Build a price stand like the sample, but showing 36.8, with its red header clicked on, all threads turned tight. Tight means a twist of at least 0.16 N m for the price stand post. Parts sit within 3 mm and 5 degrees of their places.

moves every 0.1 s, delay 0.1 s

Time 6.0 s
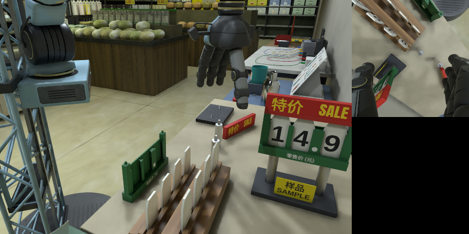C524 R530551408500600500472500596152t500408676i530590678m500590678r470590678e434421435

hold
R500505502500496500500t500503500i500497500m500497500r500497500
R499514506500490500500t500507500i500493500m500493500r500493500
R499524510500482500500t500510500i500490500m500490500r500490500
R499532514500475500500t500510499i500490499m500490499r500490499
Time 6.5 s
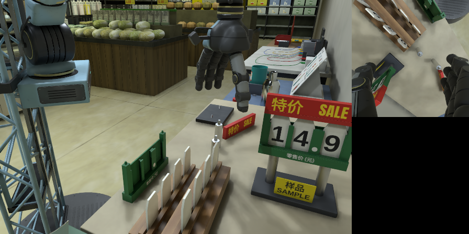C524 R530554409500600500466500594152t500411676i530586679m500586679r470586679e435422434

R500539516500469500500t500509499i500491499m500491499r500491499
R499544518500466500500t500507500i500496500m500496500r500497500
R499544517500466500500t500499500
R499539515500469500500t500504502i500495501m500495501r500494501
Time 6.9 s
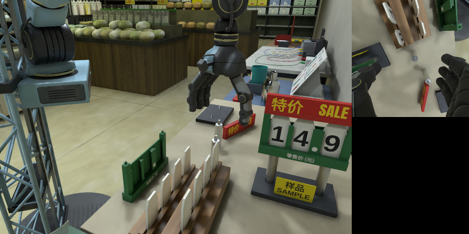C524 R530572416500600500427500568128t500423676i530575678m500575678r470575678e441426429

R499532511500477500500t500498500i500498500m500498500r500498500
R499525507500485500500t500502500r500499500
R500516504500492500500t500507500i500498500m500498500r500498500
Rt500517501i500492501m500492501r500492501
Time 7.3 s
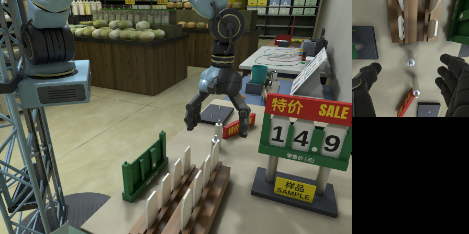C524 R529584420500600500410500543126t500423677i530572678m500572678r470573678e447432423

Rt500499499i500501500m500501500r500501500
Rt500495498
Rt500494498i500502499m500502499r500502499
R500504500t500501499i500496499m500496499r500496499
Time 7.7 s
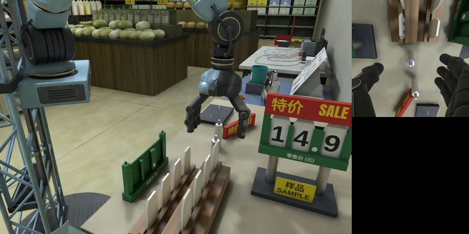C524 R529585420500600500409500542122t500427676i530572679m500572679r470572679e448433422

R499509500t500507500i500492500m500492500r500492500
R499515501500500499500t500510500i500490500m500490500r500491500
R500519500t500511500i500495500m500495500r500490500
R500520500i500495500m500495500r500495500
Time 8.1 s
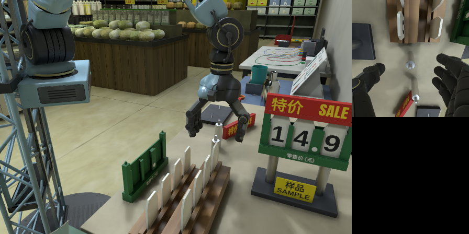C524 R529589421500600500409500542106t500433676i530562678m500562678r470563678e449434422

R500520500t500506500i500495500m500495500r500496500
R500516500t500502501i500494500m500494500r500496500
R500512500t500496500i500499500m500499500r500499500
R500507500t500499500i500499500m500499500r500499500
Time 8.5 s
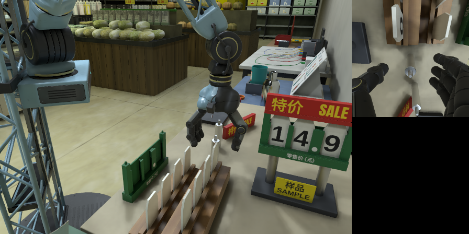C524 R529597421500600500409500542095t500439676i530557678m500557678r470557678e454438420

R500503500t500501500i500499500m500499500r500499500
Rt500514500i500493500m500493500r500493500
Rt500503500i500499500m500499500r500499500
Rt500501500i500502500m500499500r500502500
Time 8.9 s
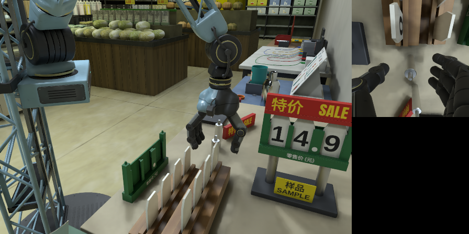C524 R529598421500600500409500542087t500443676i530554678m500554678r470554678e455439420

Rt500521500m500485500
Rt500523500i500502500m500489502r500502500
Rt500523500m500490502
Rt500520499m500490501
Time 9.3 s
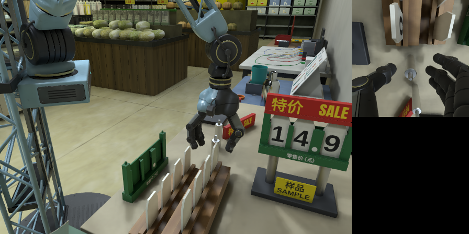C524 R529598421500600500409500542060t500460677i530557678m500544679r470557678e455439420

Rm500488500
Rm500488500
Rm500488500
Rm500488499
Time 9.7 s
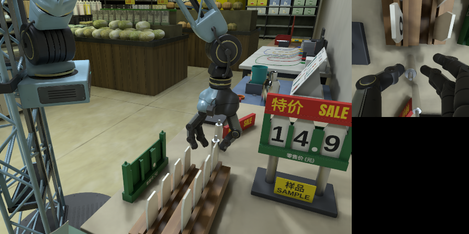C524 R529598421500600500409500542034t500475676i530557678m500533680r470557678e455439420

Rm500488499
Rt500501500m500489498
Rt500502500m500490498
Rt500503500m500486497
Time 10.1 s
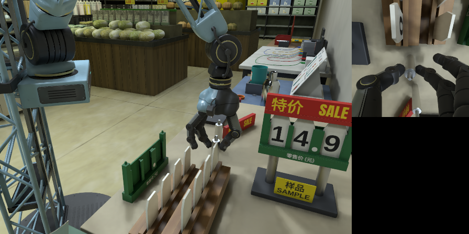C524 R529598421500600500409500542021t500476676i530557678m500520679r470557678e455439420

Rt500505499m500486496
Rt500507498m500484495
Rt500510497m500483493
Rt500512495
Rt500514494
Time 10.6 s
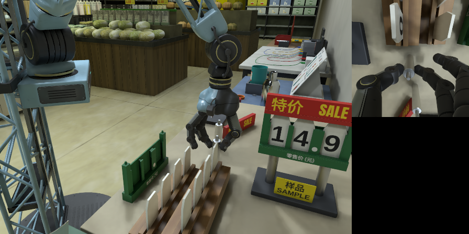C524 R529598421500600500409500542019t500475677i530557678m500517680r470557678e455439420

hold
R500496500
R500489500
R500479502500498500500
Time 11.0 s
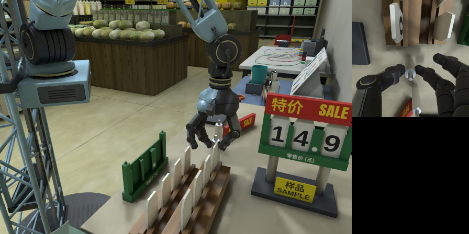C524 R529598421500600500409500542019t500477675i530557678m500519680r470557678e455439420

R500470504500495500500
R501462509500492500500
R502455515500490500500
R505453527500488500500
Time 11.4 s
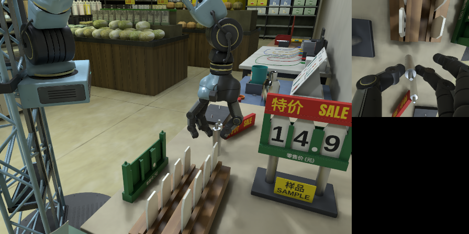C524 R530587422501600500407501536019t500477675i530557678m500519680r470557678e448433422

R507455539500487501500
R509463550500486501500
R510472557500485501500
R511482561500485500500
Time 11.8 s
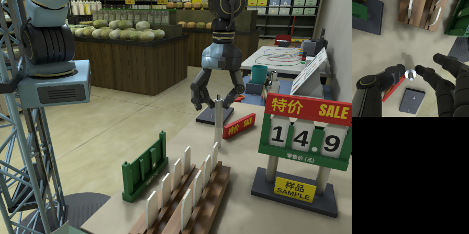C524 R532569437500600499402500519019t500477675i530557678m500519680r470557678e442426430

R512490563501486500500
R512497564501486500500
R512501564501486500500
R512505564500486500500
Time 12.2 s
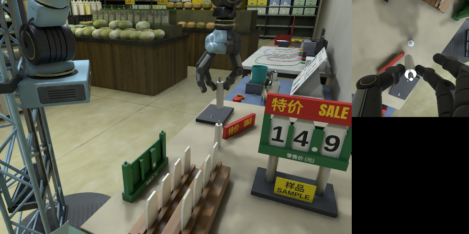C524 R537563463500600500400500498019t500477675i530557678m500519680r470557678e446426438

R511508564500486500500
R511512563500485500500
R511514562501485500500
R511517562501486500500
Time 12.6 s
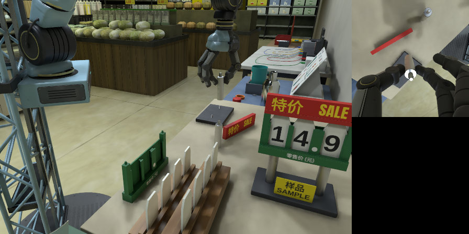C524 R542567489500600499403500478019t500477675i530557678m500519680r470557678e458430445

R512519561501486499500
R511521560501486499500
R510522556500486499500
R509523550500488500500
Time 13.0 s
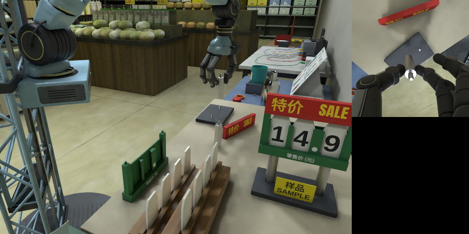C524 R546575514500600500409500458019t500477675i530557678m500519680r470557678e472439454

R508523542501491500500
R506521531501495499500
R504518520
R502513512
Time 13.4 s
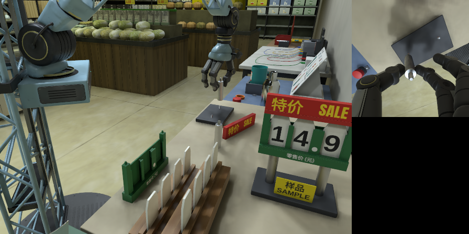C524 R550584532499600500416499446019t500477675i530557678m500519680r470557678e483449463

hold
hold
R499499499
hold
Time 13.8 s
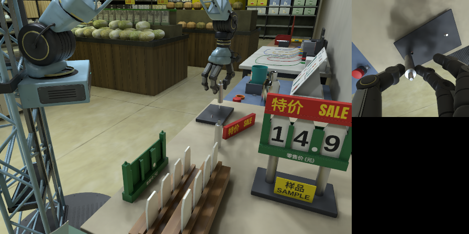C524 R550588535500600500416500446019t500477675i530557678m500519680r470557678e485451465

R498501497
R495502493500499500500
R495503490
R499503491
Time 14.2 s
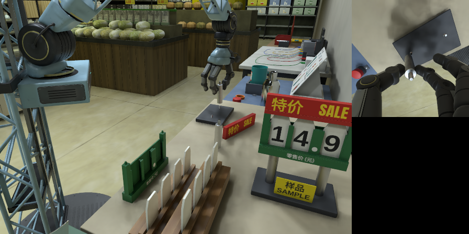C524 R549588534500600500416500446019t500477675i530557678m500519680r470557678e485451464

R502503494
R502502496
R501502498
hold
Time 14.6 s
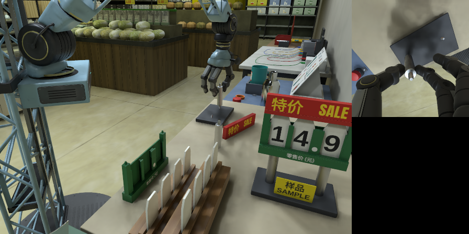C524 R549590531500600500416500446019t500477675i530557678m500519680r470557678e485451463

hold
R500499500
hold
hold
hold
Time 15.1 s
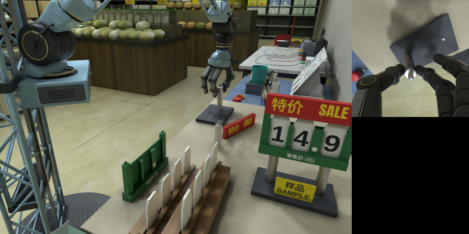C524 R549590531500600500416500446019t500477675i530557678m500519680r470557678e485451463

R500500500
R500502500
hold
R500502500
R500501500
R500502500
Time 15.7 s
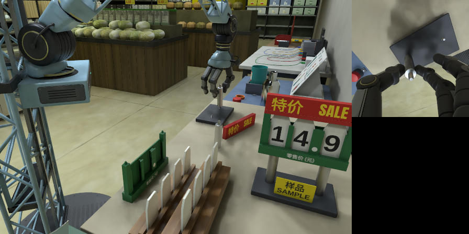C524 R549591531500600500416500446019t500477675i530557678m500519680r470557678e485451463

hold
R500501500
R500501500
hold
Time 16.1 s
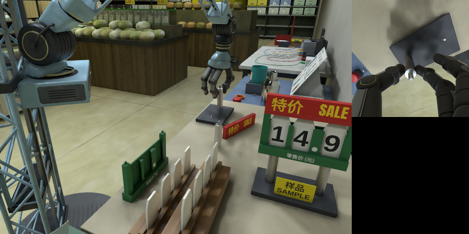C524 R549592531500600500416500446019t500477675i530557678m500519680r470557678e486452463

R501501500
R502502501
R502503502
R502502502
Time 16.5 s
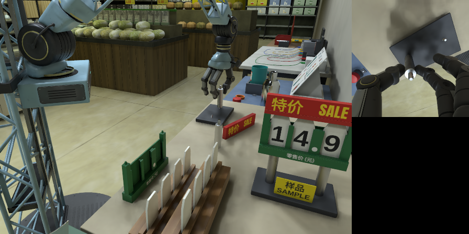C524 R550592531500600500416500446019t500477675i530557678m500519680r470557678e486452463

R501502501t500502501m500495498
R500499500t500503501m500492497
R500499500t500504501m500488495
Rt500506500m500484494
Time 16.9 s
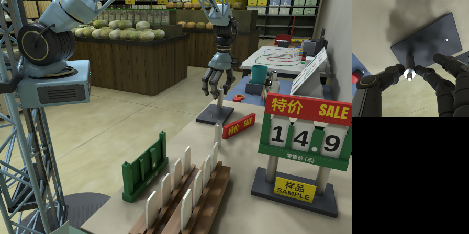C524 R550593532500600500416500446020t500475676i530557678m500519679r470557678e487453464

Rt500508498m500483493
Rt500509497
hold
R501500500500506501500
R501500500500515501500
R501500501500527500500
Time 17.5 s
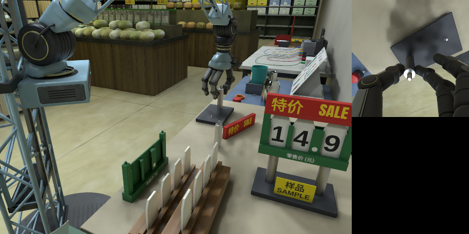C524 R550593532500600500415500448019t500476677i530557678m500519679r470557678e487453464

R500500501500539499500
R500500501500548499500
R500500501500551500500
R500500501500552500500
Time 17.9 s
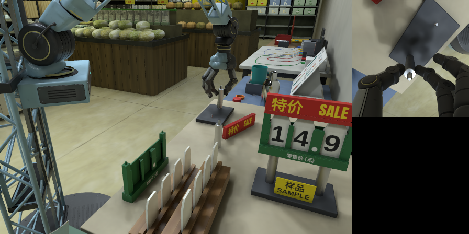C524 R550593532500600500401500487019t500476677i530557678m500519679r470557678e484449470

R501500501500553500500
R501500500500553500500
R501500500500552500500
R500500500499552500500
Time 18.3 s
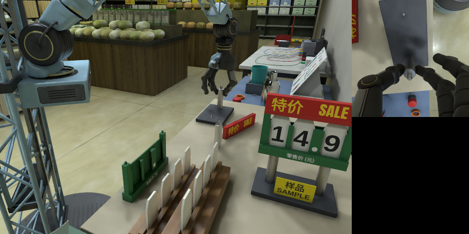C524 R550593532500600500424500565019t500476677i530557678m500519679r470557678e481446480

R500500500499552500500
R500501500500553500500
R500501500500553500500t500502498m500494499
R500501500500552500500t500503497m500491498
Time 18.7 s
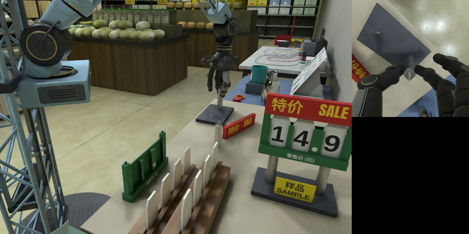C524 R551593532500600500479500598019t500476677i530557678m500518679r470557678e477444489

R500501500499552500500t500504497m500487497
R500500499499552500500t500507496m500486496
R499500500499552500500t500509496m500485495
R499501499500552500500t500512497m500484494
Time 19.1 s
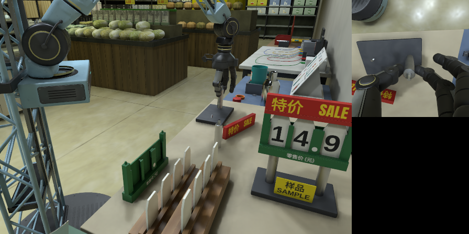C524 R551593532500600500559500581020t500475676i530557678m500518679r470557678e474443499

R499501500500553500500
R499501500500553501500
R499501500499552501500t500502500m500495498
R499501500499552501500t500503500m500492497
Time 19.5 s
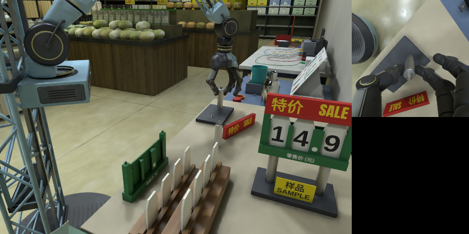C524 R551593532500600501598500518019t500476676i530557678m500518679r470557678e471443508

R499502500499552500500t500505500m500489495
R499502501500552500500t500507500m500485494
R498502500500552500500t500509499m500483494
R498502500499552501500t500510497m500484494e491508528
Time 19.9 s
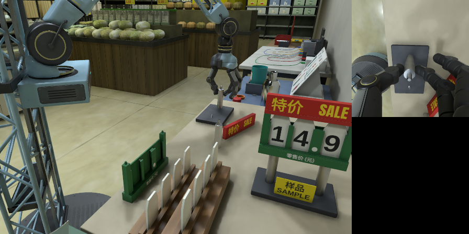C524 R551593532500600500585500447020t500476677i530557678m500519679r470557678e468444517

R499502501499552501500
R499502501499552500500
R498502500499553500500
R498502501500553500500
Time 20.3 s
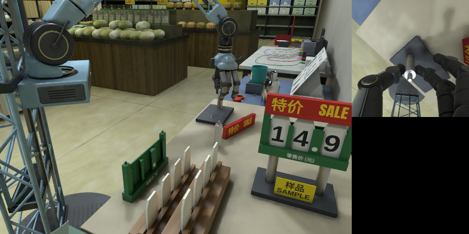C524 R551593532500600500526500403019t500477677i530557678m500519679r470557678e464447528

R499502501500552501500
R499502501500550501500
R499503501499550501500
R498503501499550500500
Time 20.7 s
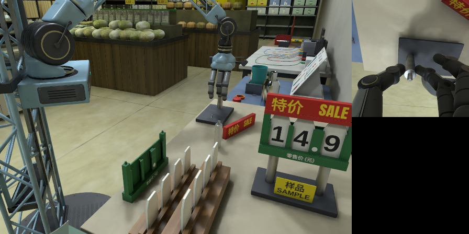C524 R551593531500600500454500411019t500477677i530557678m500520679r470557678e461451537

R498502501499544500500
R499502501500526500500
hold
hold
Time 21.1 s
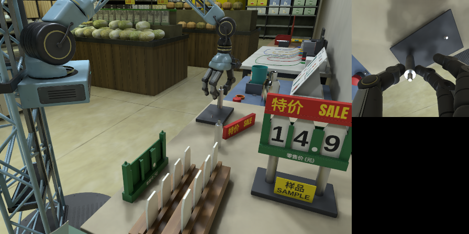C524 R551593531500600500414500450019t500477677i530557678m500519679r470557678e458455544

R499502501500496501500t500500499m500495499
R499503501500491501500m500498500
R499503501500475500500t500501500m500499500
R500502501500459500500t500501500i500501500m500500499r500501500
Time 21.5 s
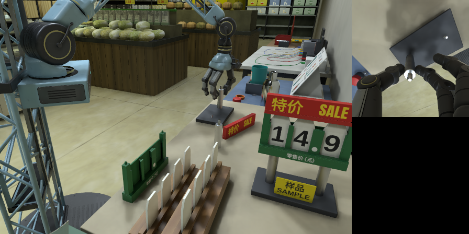C524 R551593531500600500414500448021t500476676i530557678m500520679r470557678e459455544

R500500500501450500500t500500501m500500499e507489481
R501500500501449500500t500499500i500502500m500500499r500502500
R500500500501449500500t500498500i500503500m500501500r500503500
R500500501500448500500t500494500i500506500m500506500r500506500
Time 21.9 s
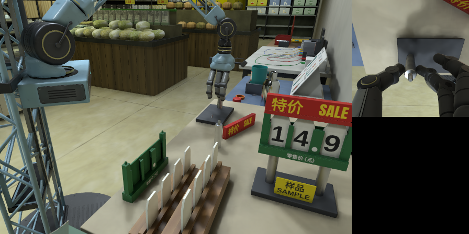C524 R551594532500600500462500407023t500475677i530558678m500522679r470558678e461451537

R500499500501448500500t500488499i500509500m500513499r500509500
R500499500501448500500t500486499i500506500m500514499r500507500
R499499499501448500500t500486499m500512499r500503500
R500500500501447500500i500499500m500509500r500499500
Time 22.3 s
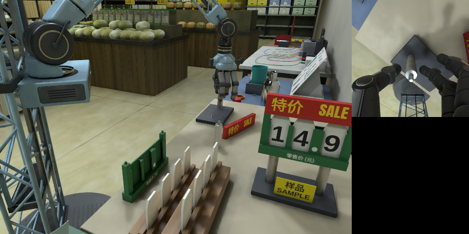C524 R551594532499600500535500406044t500465676i530566678m500533678r470566678e465447527

R500500500500447500500i500498500r500498500
R500500500500448500500m500503500r500497500
R500499500501448500500i500497500r500497500
R500499499501448500500i500497500r500497500
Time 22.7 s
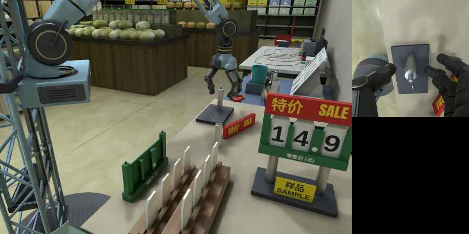C524 R551594532500600499585500447061t500457676i530565678m500541678r470565678e468444518

R500500499501448500500i500497500r500497500
R499500500501448500500i500497500r500497500
R500500500500448500500i500497500r500497500
R501499499500448500500i500497500r500497500
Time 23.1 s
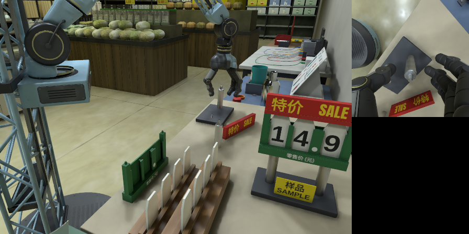C524 R551594532500600500596500528062t500456676i530561678m500542678r470561678e471443507

R501500500500447500500i500497500r500497500
R500500500501447500500i500497500r500497500
R500500500501448500500i500497500r500497500
R500499500500448500500i500497500r500497500
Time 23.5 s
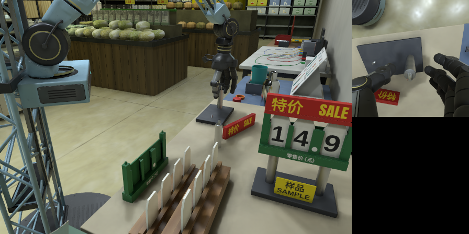C524 R551594532500600500558500581062t500456676i530558678m500542678r470558678e475443498

R500500500500448500500i500497500r500497500
R500500500500448501500i500496500r500497500
R500500499500448501500r500496500
R500500500500448500500i500497500
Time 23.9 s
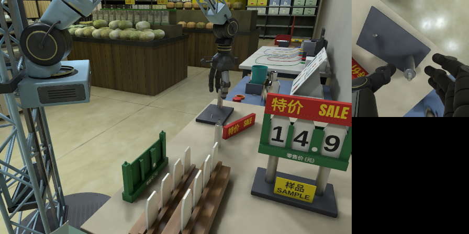C524 R551594532500600500478500598062t500456676i530554678m500542678r470555678e478444488

R500500500501448500500i500497500r500497500
R500500500500448500500i500497500r500497500
R501500499500447500500i500497500r500497500
R500500500500448500500i500497500r500497500
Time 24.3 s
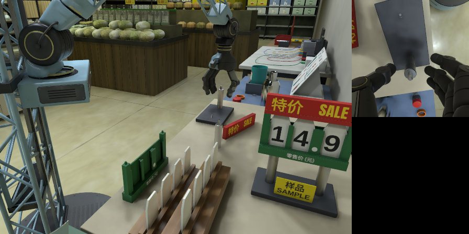C524 R551594532500600500418500557063t500456676i530551678m500542678r470551678e482447478

R500500500500449501500i500496500r500497500
R500500500500450501500r500496500
R500500500501450500500i500497500
R500500500501453500500i500497500r500497500
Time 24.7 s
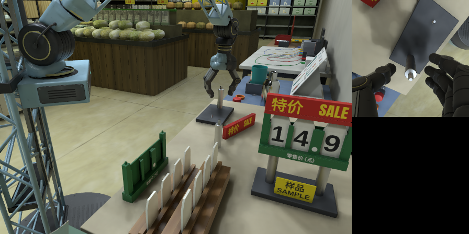C524 R551594532500600499401500487063t500456676i530547678m500542678r470547678e486451469

R500500500500470500500i500497500r500497500
Ri500496500r500497500
R499500501500499500500r500497500
hold
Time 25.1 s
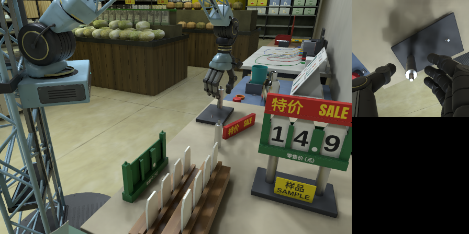C524 R551593532500600500416500445063t500456676i530544678m500542678r470544678e488454463

Rt500511500m500489500
Rt500519500m500491502
Rt500519500m500491502
Rm500490501
